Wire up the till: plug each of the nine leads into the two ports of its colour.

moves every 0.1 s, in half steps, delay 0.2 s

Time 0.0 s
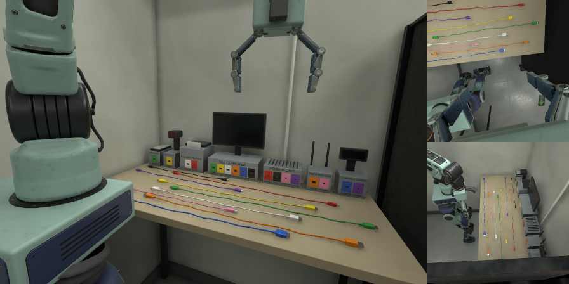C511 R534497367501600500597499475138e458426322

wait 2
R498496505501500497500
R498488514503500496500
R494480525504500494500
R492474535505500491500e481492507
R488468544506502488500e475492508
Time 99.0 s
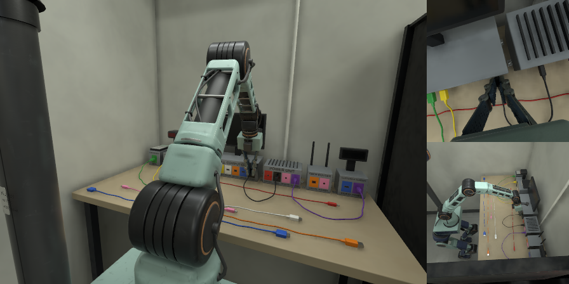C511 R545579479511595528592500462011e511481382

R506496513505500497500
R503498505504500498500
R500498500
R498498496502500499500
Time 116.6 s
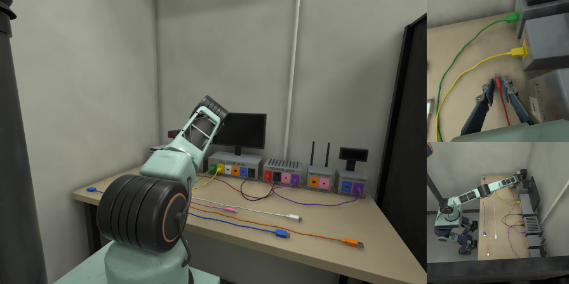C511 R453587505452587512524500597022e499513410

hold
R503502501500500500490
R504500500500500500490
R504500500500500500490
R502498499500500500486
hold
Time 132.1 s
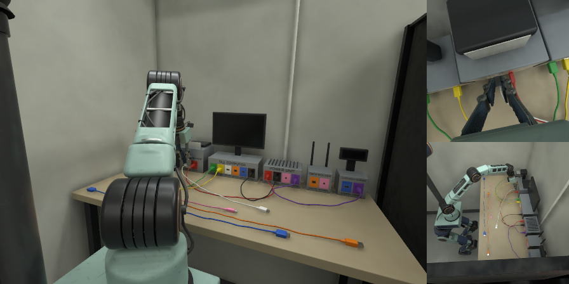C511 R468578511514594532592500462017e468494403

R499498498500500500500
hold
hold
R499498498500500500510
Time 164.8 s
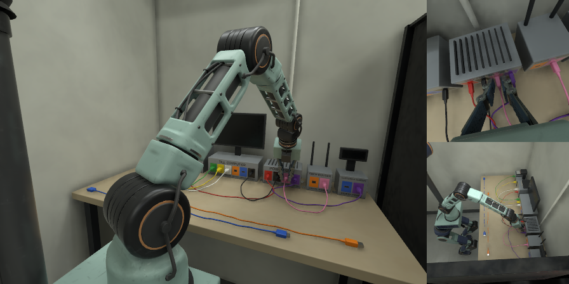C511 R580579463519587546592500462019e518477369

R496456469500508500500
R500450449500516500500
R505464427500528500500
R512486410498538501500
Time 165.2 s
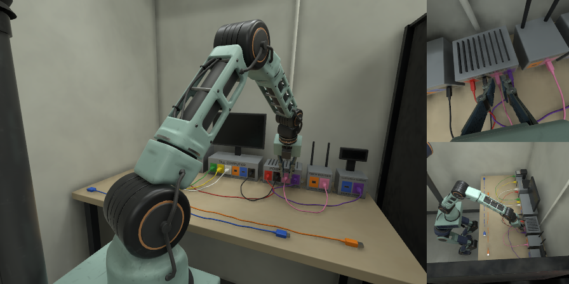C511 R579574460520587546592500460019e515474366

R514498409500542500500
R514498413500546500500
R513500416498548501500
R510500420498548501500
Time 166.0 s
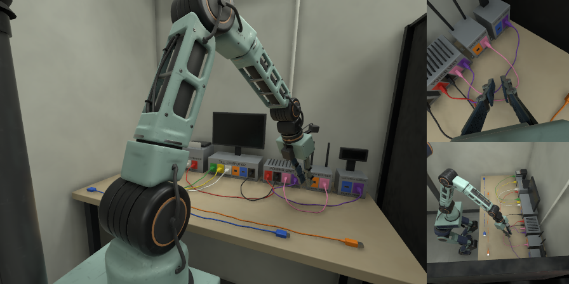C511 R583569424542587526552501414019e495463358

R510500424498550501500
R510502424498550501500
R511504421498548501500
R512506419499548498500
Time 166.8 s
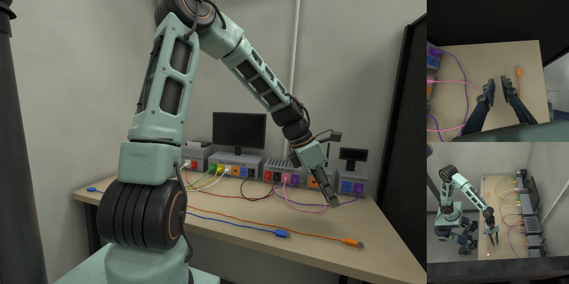C511 R588571390550586491482501402019e488463361

R507522459500516500500
R505514473500510500500
R501506488
hold
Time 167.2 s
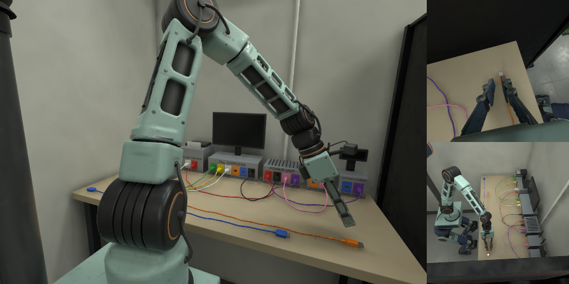C511 R590576377546587482463500407019e490464364

hold
hold
R500510500500500500506
R499520498
R501532497
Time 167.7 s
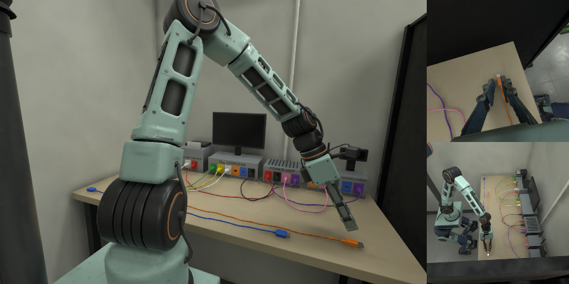C511 R590576375546587481461500408019e490464365

R503538496
R504538498
R504528498500498500500
R502518499
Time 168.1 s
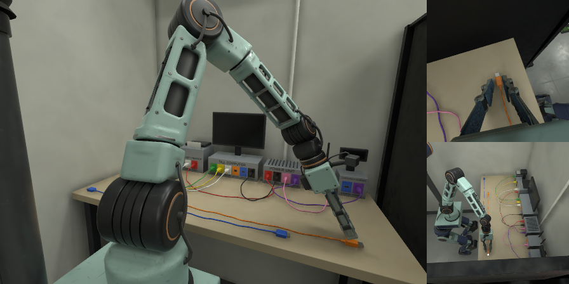C511 R590583375546587481461500408025e492467369

R502512499
hold
hold
hold
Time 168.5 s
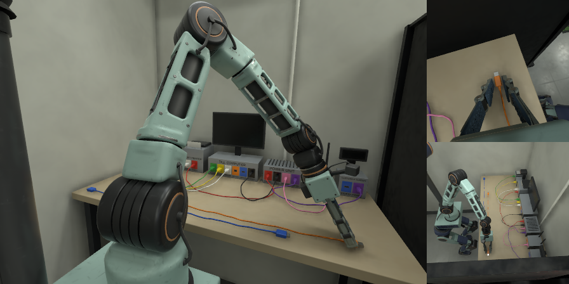C511 R591588375546587481462500408025e494469371

R500500500500500500475
hold
hold
hold
hold
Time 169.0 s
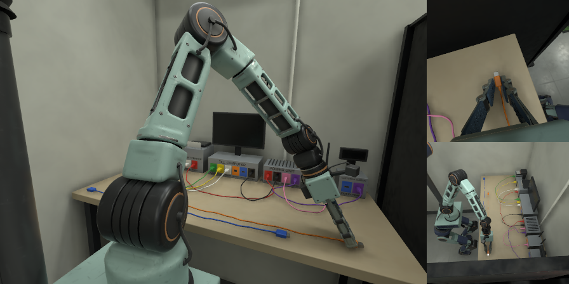C511 R591588375546587481462500408016e495469372

hold
hold
hold
R500486500
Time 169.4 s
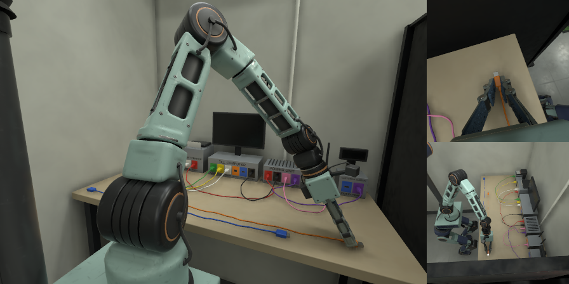C511 R591588375546587481462500408015e495469372

R501468502
R500446509500490500500
R502432523500476500500
R507442550500462500500
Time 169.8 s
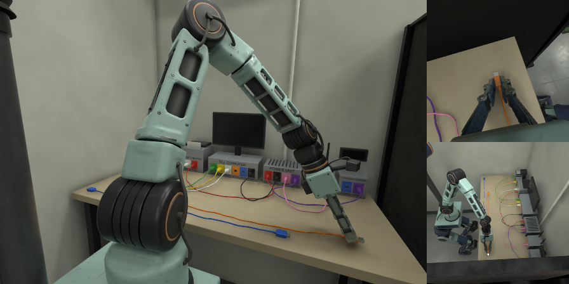C511 R591583375546587481463500407015e493467370

R511464573500454500500
R512482581499450498500
R512488579500448500500
R511492577500444500500
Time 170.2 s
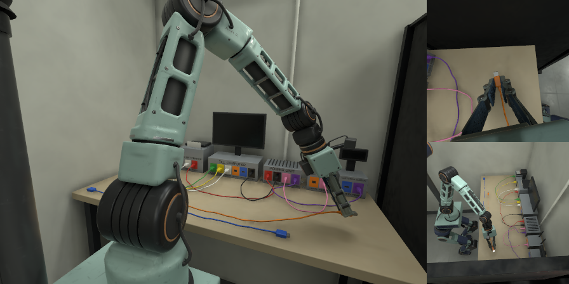C511 R592572387550587495491500400015e491463359

R511494573500444500500
R510496571503446501500
R508498572503444501500
R510500571500444500500
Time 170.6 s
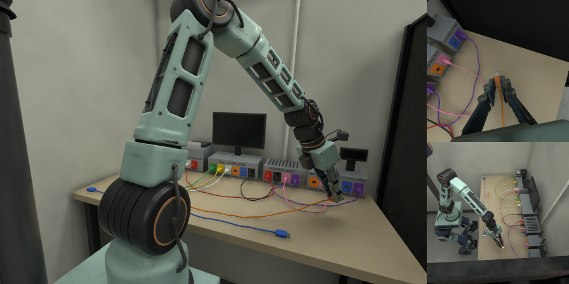C511 R595571403548587515531499405015e496463356

R509500573500444500500
R511502577501444502500
R512504581503446501500
R512514585502448499500
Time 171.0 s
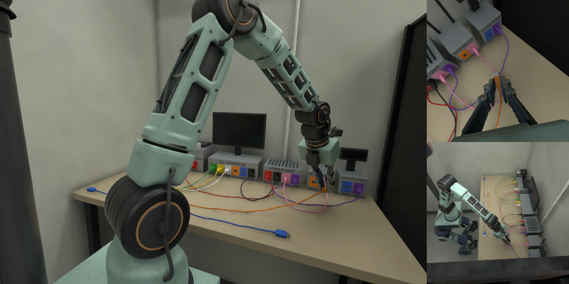C511 R597570419537587533567499426015e506465353

R514524584500452500500
R515536573500464500500
R514540557502476499500
R512530543502488499500
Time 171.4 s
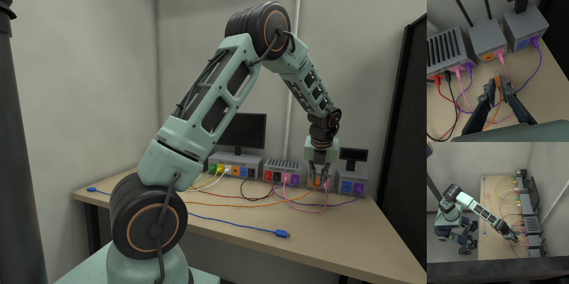C511 R600574437522587543589500455015e521473355

R510514526
R504504513
hold
hold
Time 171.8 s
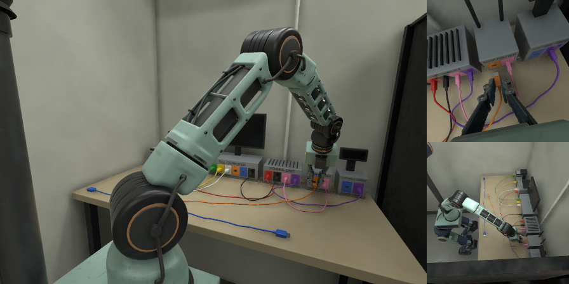C511 R602579445519587546592500462015e529480360

hold
hold
R503498505
R505498511
R509500518
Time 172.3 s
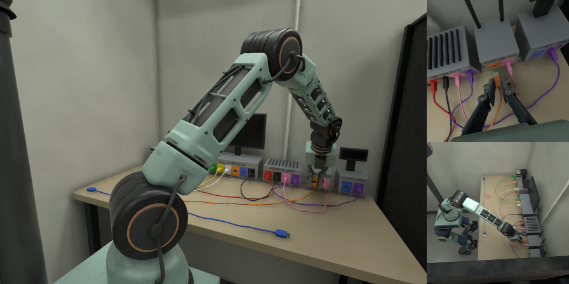C511 R602579446519587546592500462015e529481360

R509502522
R510500524
R508498521502500499500
R507498519
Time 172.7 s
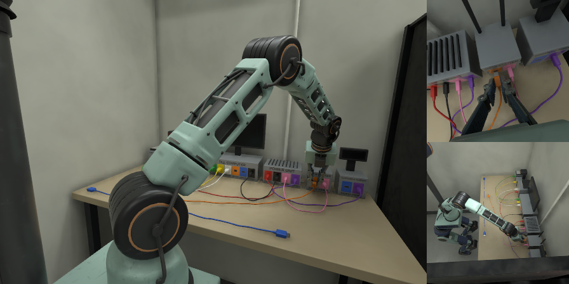C511 R604579450519587546592500462015e531483363

R507498523504500498500
R506496526505500497500
R508496530507500497500
R506496526
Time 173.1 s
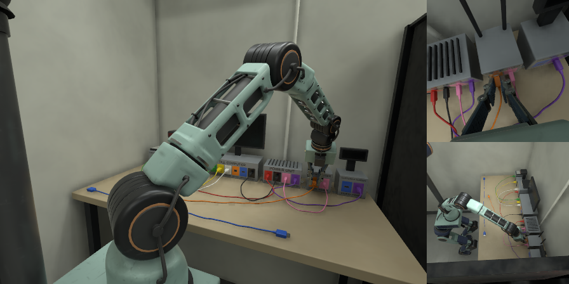C511 R605579452519587546592500461015e532485365

hold
hold
R503496516505500497500
R501498506503500496500
R499498503501500497500
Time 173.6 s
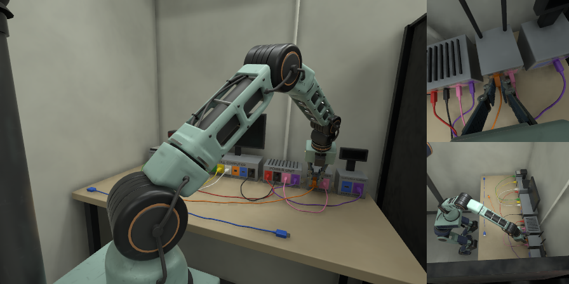C511 R605579452519587546592500462015e532486366

R497498499
R497498499
hold
hold
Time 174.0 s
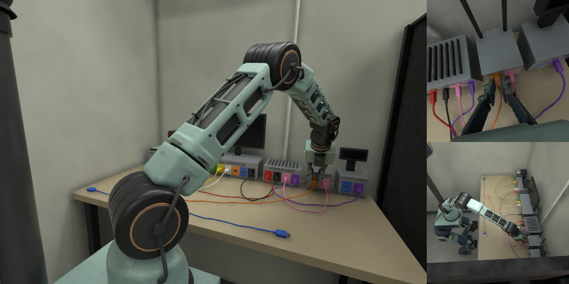C511 R605579452520587546592499462015e531485365

R499498498501500502510
R499498498501500502508
hold
hold
hold
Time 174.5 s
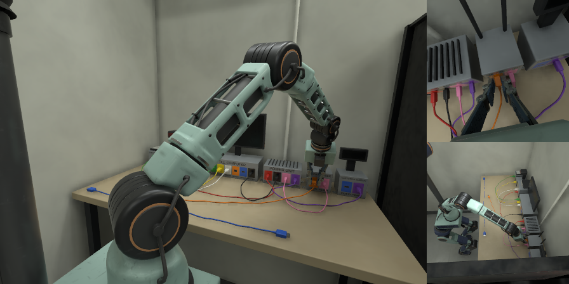C511 R605579452519587546592500461024e531485365

R500500500
hold
hold
hold
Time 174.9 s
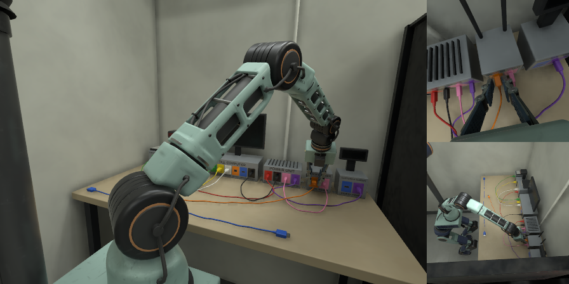C511 R605579452519586546592500461023e532485365

hold
R497488495
R493472490
R473454482500494500500
R449450478498488501500
R417464480500480500500
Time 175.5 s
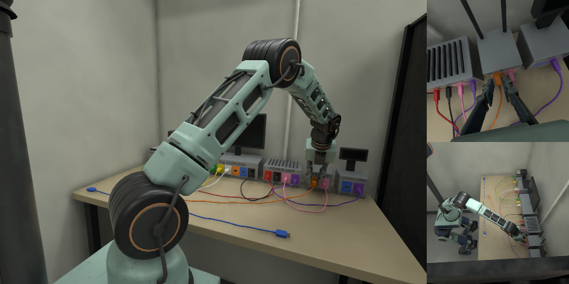C511 R604576451519586546592500461023e530483364

R393488490500470500500
R383500492498464501500
R384500494498462501500
R387500492499460503500
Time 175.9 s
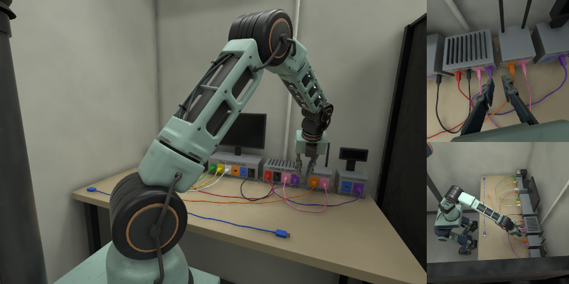C511 R588569447513586549597500475023e522474356

R391502491499458503500
R393502490499454503500
R393500490501454502500
R397500490501454502500
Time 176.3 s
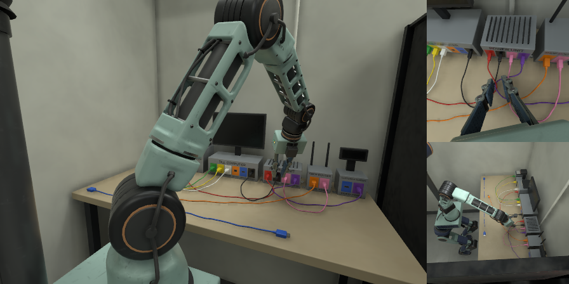C511 R564569446498587550600499504023e516468349

R399500489499454503500
R401502488498454501500
R398502487498452501500
R399500489499454503500
